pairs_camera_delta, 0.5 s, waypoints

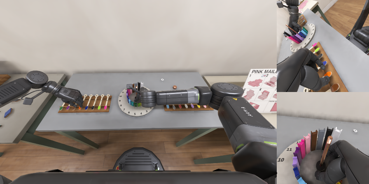R -9 37 634, -41 46 79, 37 -71 60, 22, tips 15 22 125, 15 72 125, 6 44 69, -10 41 61, -22 41 55. L -370 85 566, 0 64 77, -100 -5 4, 9, tips 15 -30 124, 15 -64 125, 6 -44 74, -10 -40 66, -21 -39 60. Base. Head 0 49. Camera 1390, 0 -64 -77

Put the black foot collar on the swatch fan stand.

R: position x=+0 y=-7 z=-9 rotation rx=+0.5 ry=+0.0 rz=+0.0 grip=+1 thumb thumb_x=+0 thumb_y=+0 thumb_z=+0 index index_x=-1 index_y=+1 index_z=+0 middle middle_x=+0 middle_y=-1 middle_z=+5 ring ring_x=+0 ring_y=-1 ring_z=+5 little little_x=+0 little_y=-1 little_z=+3 | L: thumb thumb_x=+0 thumb_y=+0 thumb_z=+0 index index_x=-1 index_y=+0 index_z=+0 middle middle_x=+0 middle_y=+0 middle_z=+0 ring ring_x=+0 ring_y=+0 ring_z=+0 little little_x=+0 little_y=+0 little_z=+0 | base forward=+0 left=+0 turn_left=+0.0 | head pan=+0.0 tilt=-0.2
